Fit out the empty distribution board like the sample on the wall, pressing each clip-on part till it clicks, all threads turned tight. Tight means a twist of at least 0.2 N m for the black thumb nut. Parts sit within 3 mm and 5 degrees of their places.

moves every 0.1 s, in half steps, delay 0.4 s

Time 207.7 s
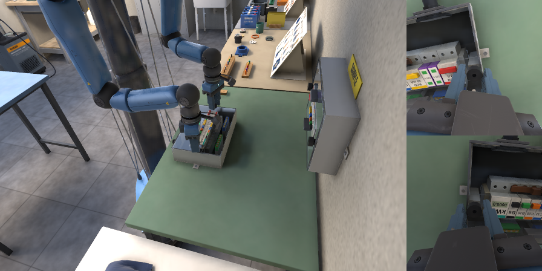C542 R478663416500600500503500600032e402613440 L498663480500600500563500578031e451605546

R500500500500392500500 L500500500500392500500
R500500500500392500500 L500500500500392500500
R500500500500392500500 L500500500500392500500
R500500500500392500500 L500498500500392500500
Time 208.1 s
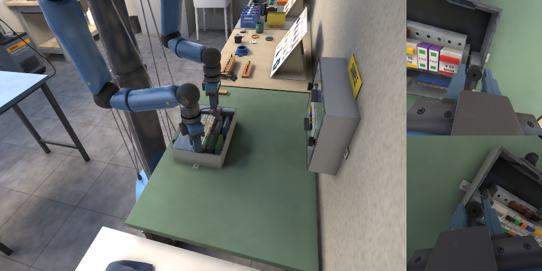C542 R478662416500600500442500581032e402613440 L498662480500600499503501600031e451605546

R500500500500392500500 L500500500501392502500
R500498500500392500500 L500500500501392502500
R500498500500392500500 L500500500500392500500
R500500500500392500500 L500498500500392500500
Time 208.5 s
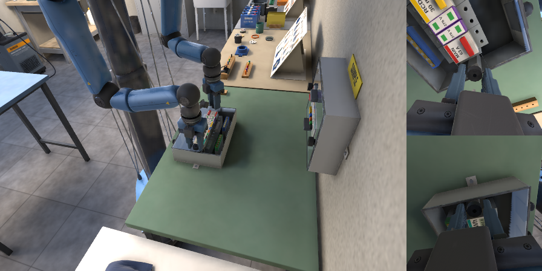C542 R478663416500600500401500513032e402613440 L498662480500600500429501570031e451605546

R500500500500392500500 L498498501500392500500
R500500500500392500500 L500500500500392500500
R500500500500390500500 L500500500500392500500
R500500500500392500500 L500500500500392500500
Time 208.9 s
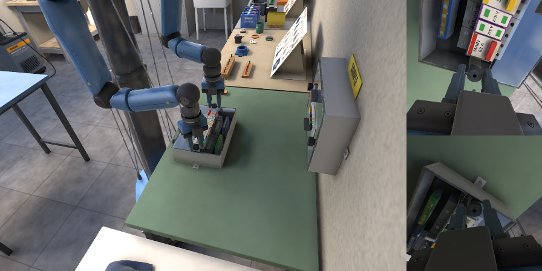C542 R478662416500600500423500437032e402613440 L498662480500600500400500496031e451605546

R500500500500392500500 L500500500500390500500
R500498500500392500500 L500500500500390500500
R500498500500392500500 L500498500500392500500
R500500500500392500500 L500500500500392500500
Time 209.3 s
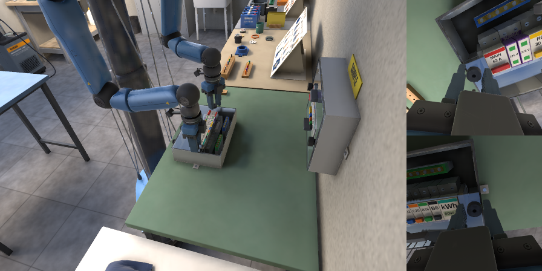C542 R478663416500600500494500400032e402613440 L498662480500600500434500425031e451605546

R498500501500390500500 L500500500498392501500
R500500500500392500500 L498500501498392501500
R500500500500392500500 L498498501500392500500
R500498500500392500500 L500498500500392500500
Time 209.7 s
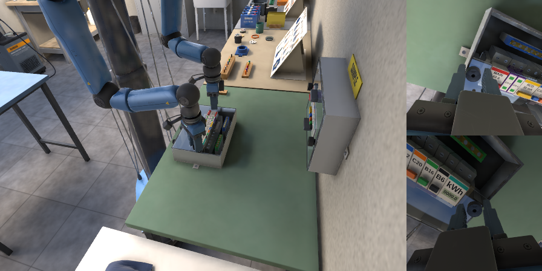C542 R478662416500600500569500427032e402613440 L498662480500600500511500401031e452606546

R500498500500392500500 L502500499500392500500
R500500500500392500488 L500500500500392500488
R500500500500392500500 L500500500500392500500
R500500500499406498500 L500500500500406500500
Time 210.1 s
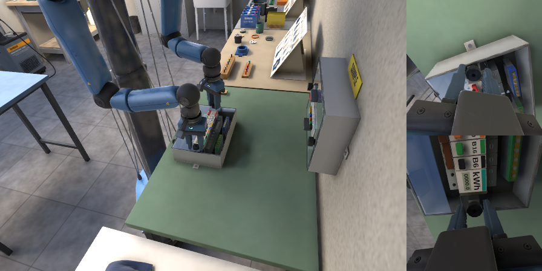C542 R478663416500600500600500501032e402613440 L498662480500600500580500440031e451605546

R500500500499482498500 L500500500500482500500
R498500501500564500500 L500500500500564500500
R498500501500602500500 L500500500500602500500
R498500501500610500495 L502500499500610500500
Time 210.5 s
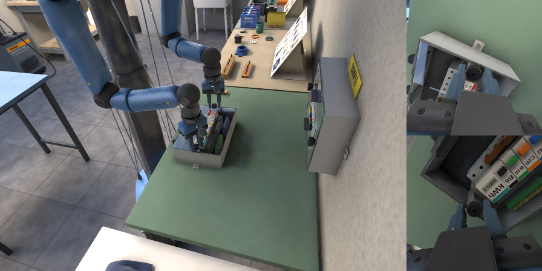C542 R478662416500600500569500573025e402613440 L498662480500600500599500516027e451605546

R498500501500610500500 L502500499500610500500
R498500501500610500500 L502498499500608500500
R500500500501610502500 L502498499500608500500
R500500500500608500500 L502498499500610500500
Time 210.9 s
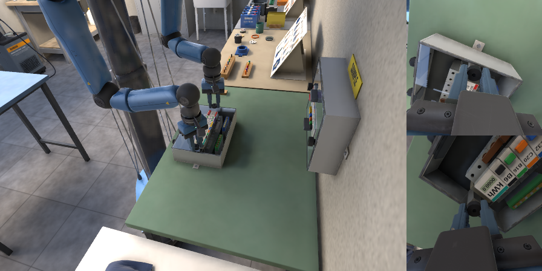C542 R478662416500600500593500536024e402613440 L498662480500600500596500472025e451605546

R500500500500608500500 L502498499500610500500
R500500500500610500500 L502498499500610500500
R500500500500610500500 L502498499500608500500
R500500500500608500500 L504498499498608501500
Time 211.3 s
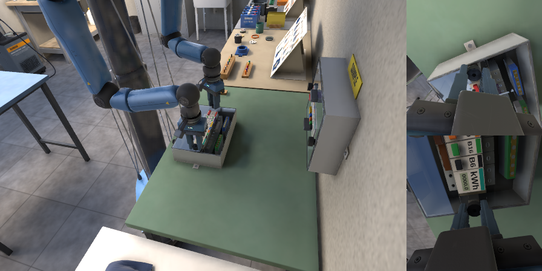C542 R478662416500600500590500456024e402613440 L498663481500600500545500411025e451605546

R500500500500608500500 L504498499498610501500
R500500500500608500500 L503498497499610498500
R500500500500608500500 L501498498499608498500
R500500500500610500500 L501498498499608498500
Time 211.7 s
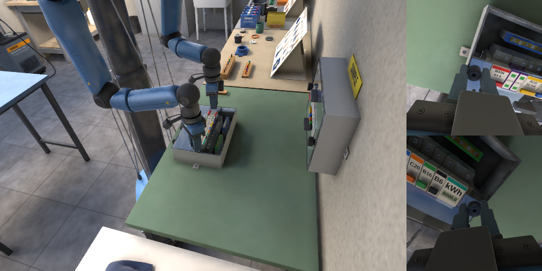C542 R478663416500600500528500404024e402613440 L498663481500600500465500406025e451605546

R500498500500610500500 L501498498498610499500
R500498500500608500500 L501498498498610501500
R500498500500608500500 L501498498500608500500
R500498500500610500500 L501498498499608498500
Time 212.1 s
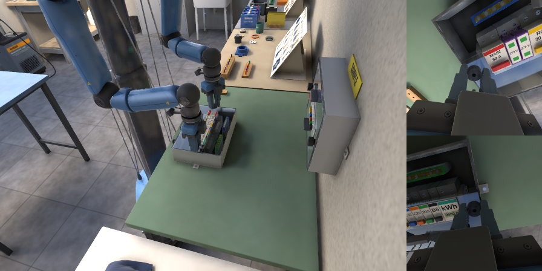C542 R478663416500600500449500414024e402613440 L498663481500600500407500462025e451605546

R499498498500610500500 L501498498500610500500
R499498498500608500500 L501498498500610500500
R499498498500608500500 L501498498498608501500
R499498498500608500500 L499498498498608501500
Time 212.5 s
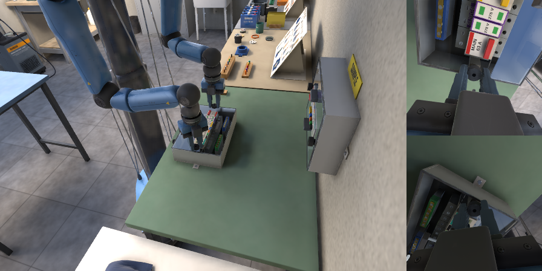C542 R478663416500600500402500479024e402613440 L498663481500600500409500542025e451605546

R499498498498610501500 L499498498499610498500
R498498499498610501500 L499498498499608498500
R498498499498610501500 L499498498498608501500
R498498501500600500510 L500498500498602501510
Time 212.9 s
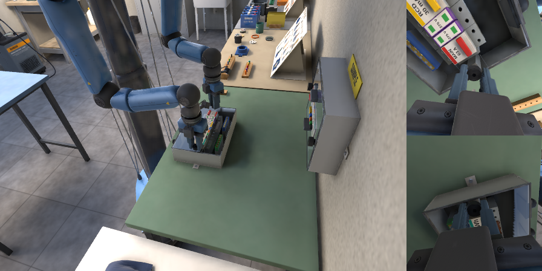C542 R478663416500600501418499557024e402613440 L498663481499600500469500595025e451606545

R498498501500560500508 L500498500500562500506
hold
hold
hold
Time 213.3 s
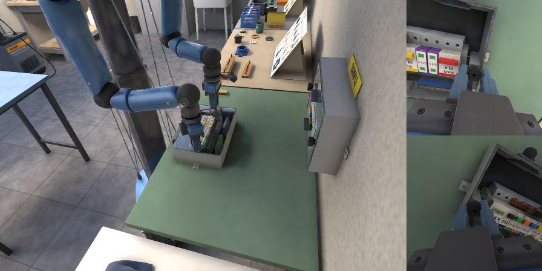C542 R478663416500600500486500599024e402613440 L498663481500600500548500588025e451605546

hold
hold
hold
hold
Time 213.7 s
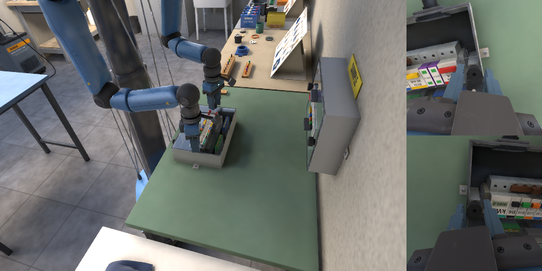C542 R478662416500600500503500600032e402613440 L498662480500600500563500578030e451606545

R500500500500454500500 L500500500500454500500
R500500500500410500500 L500500500500408500500
R500500500500394500500 L500500500500394500500
R500500500500392500500 L500500500500392500500
R500500500500392500500 L500500500500392500500
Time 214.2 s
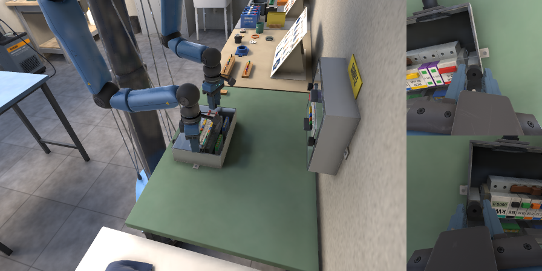C542 R478663416500600500488500599032e402613440 L498663481500600500551500586031e451606545

R500498500500392500500 L500498500500392500500
R500498500500392500500 L500498500500392500500
R500500500500392500500 L500500500500392500500
R500500500500392500500 L498500501500392500500
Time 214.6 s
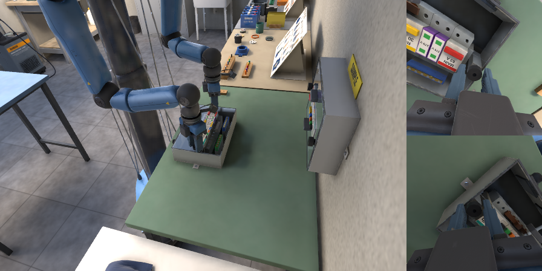C542 R478663416500600500420500560032e402613440 L498663481500600500473500596031e451605545

R500500500500390500500 L498500501500390500500
R500500500500390500500 L500500500500392500500
R500500500500392500500 L500500500500392500500
R500500500500392500500 L500498500500392500500
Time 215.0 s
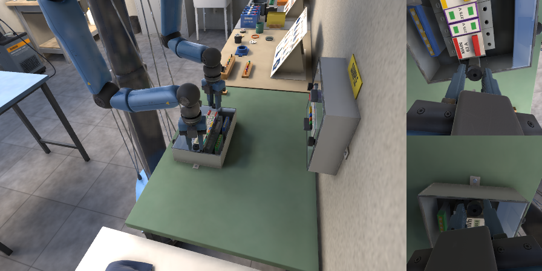C542 R478663416500600500401500483032e402613440 L498663481500600500411500546031e451605546

R500498500500392500500 L500498500500392500500
R500498500500392500500 L500500500500392500500
R500500500500392500500 L500500500500390500500
R500500500500392500500 L500500500500392500500
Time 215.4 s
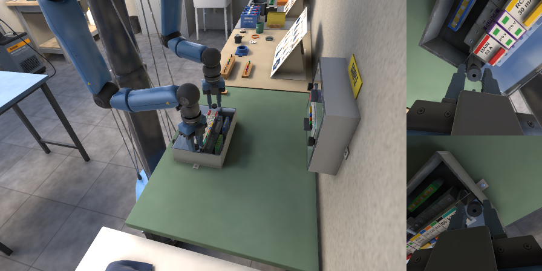C542 R478663416500600500446500416032e402613440 L498662481500600500406500466031e451605546

R498500501500392500500 L500500500500392500500
R500500500500392500500 L500500500500392500500
R500500500500390500500 L500498500498390501500
R500498500500390500500 L500498500498390501500
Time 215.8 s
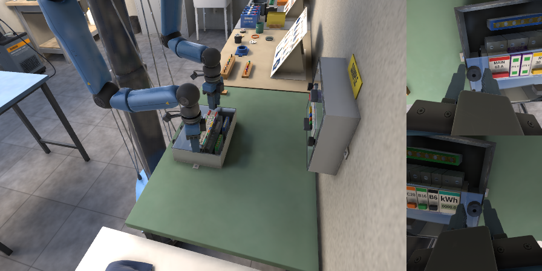C542 R478663416500600500524500403032e402613440 L498663481500600500460500408031e451605546

R500498500500392500500 L500500500500392500500
R500500500500392500500 L500500500500392500500
R500500500500392500500 L500500500500392500500
R500500500500392500500 L500500500500392500500
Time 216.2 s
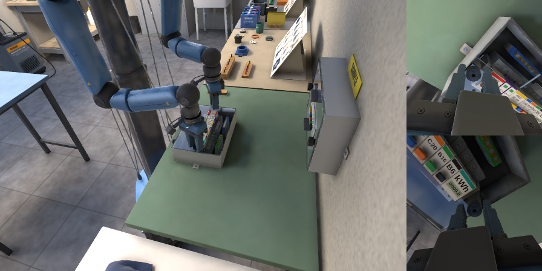C542 R478663416500600500588500452032e402613440 L498662481500600500541499409031e451605546

R500500500500392500488 L500500500500392500488
R500500500500392500500 L500500500500392500500
R500498500499408498500 L500500500500408500500
R498498501499484498500 L500498500500484500500
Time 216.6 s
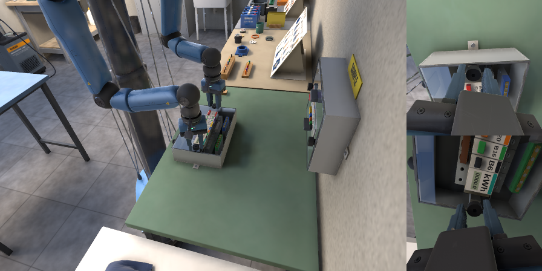C542 R478663416500600500595500531032e402613440 L498663481500600500594500467031e451605546

R500500500500564500500 L502498499500564500500
R499500498501600502500 L502498499500600500500
R499500498500608500500 L502498499500610500500
R499500498500610500495 L502498499500612500500
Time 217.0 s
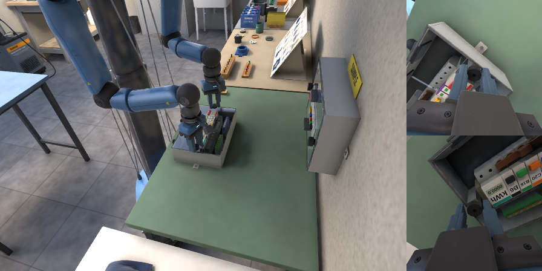C542 R478662416501600500567500575025e402613440 L498663481500600500598500519024e451605546

R499500498500610500500 L502498499500612500500
R499500498500610500500 L502498499500610500500
R499500498501610502500 L502498499500610500500
R498500499501608502500 L502498499500610500500
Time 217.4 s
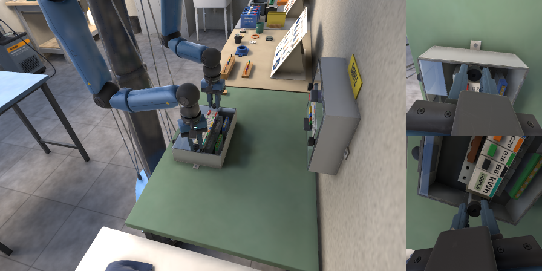C542 R478662416500600500600500506024e402613440 L498663481500600500583500444024e451605546

R500500500500608500500 L502498499500612500500
R500500500498608501500 L502498499498612501500
R500500500500610500500 L502498499498610501500
R500500500500610500500 L502498499499610498500
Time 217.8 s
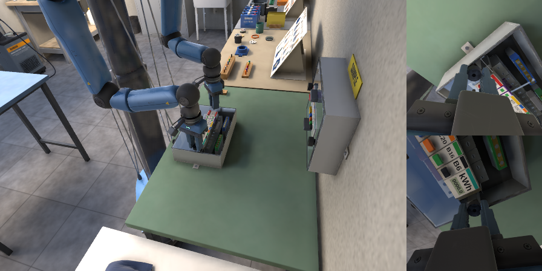C542 R478662416500600500572500431024e402613440 L498663481500600500516500401024e451605546

R500500500500610500500 L501498498499612498500
R500500500500608500500 L501498498500610500500
R500500500500608500500 L501498498500610500500
R500500500500608500500 L502498499500610500500
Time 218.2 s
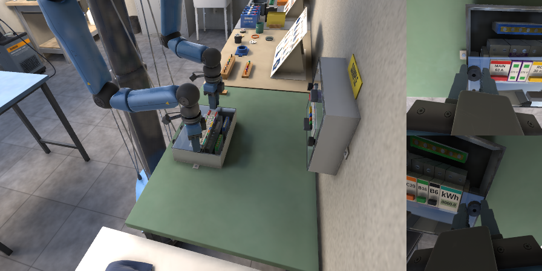C542 R478663416500600500498500400024e402613440 L498663481500600500439500421024e451605546

R500500500500610500500 L502498499498610501500
R500500500500610500500 L502498499498608501500
R500500500500608500500 L502498499500608500500
R500500500500608500500 L502498499499610498500
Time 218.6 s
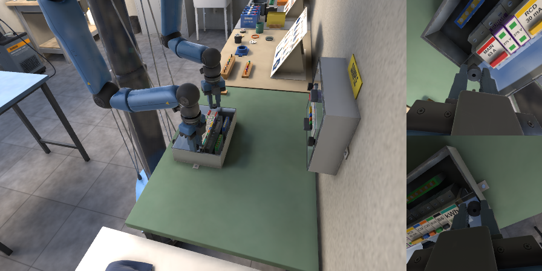C542 R478663416500600500426500433024e402613440 L498663481500600500400500492024e451605546

R500500500500610500500 L502498499499610498500
R500500500500610500500 L501498498499610498500
R500500500500608500500 L501498498499610498500
R500500500500608500500 L502498499500608500500
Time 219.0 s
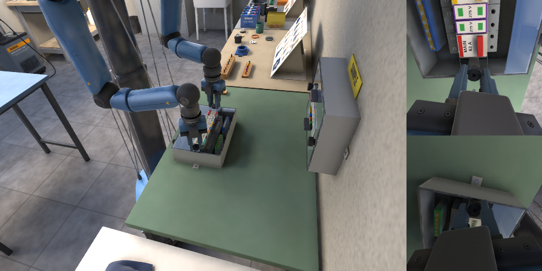C542 R478663416500600500400500509024e402613440 L498663481500600500426500568024e451605546

R500500500500610500500 L502498499500608500500
R500500500500610500500 L502498499499608498500
R500500500500602500510 L502498499498602499510
R500498500500560500508 L502498499500562500507
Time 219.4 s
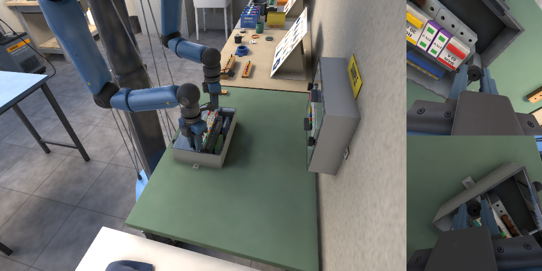C542 R478663416500600500439500579024e402613440 L498663481500600500500500600024e451605545

L502498499500520500500
hold
R498500501
hold
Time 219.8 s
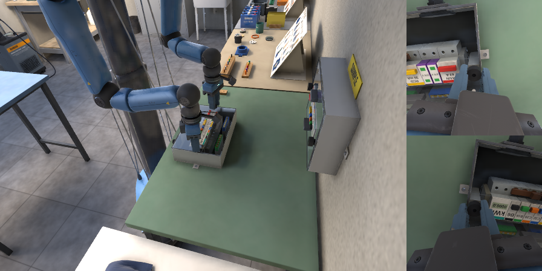C542 R478663416500600500502500600024e402613440 L498663481500600500562500579025e451605546

hold
hold
hold
R500498500500454500500 L500498500500454500500
